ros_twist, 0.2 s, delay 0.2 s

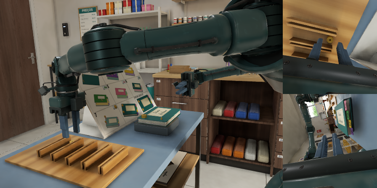R 465 -72 116, -16 98 -12, 2 -12 -99, 14. L 534 414 53, 0 1 -100, 31 -95 -1, 37. Base. Camera -121 743 322, 69 -69 -22, -71 -70 -3

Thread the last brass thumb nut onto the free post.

right_twist: {linear: {x: 0.000, y: 0.000, z: 0.000}, angular: {x: 0.00, y: 0.00, z: 0.00}}
right_gripper: {position: 0.014}
left_twist: {linear: {x: -0.004, y: -0.007, z: -0.077}, angular: {x: 0.00, y: 0.00, z: -0.03}}
left_gripper: {position: 0.037}
cmd_vel: {linear: {x: 0.000, y: 0.000}, angular: {z: 0.00}}
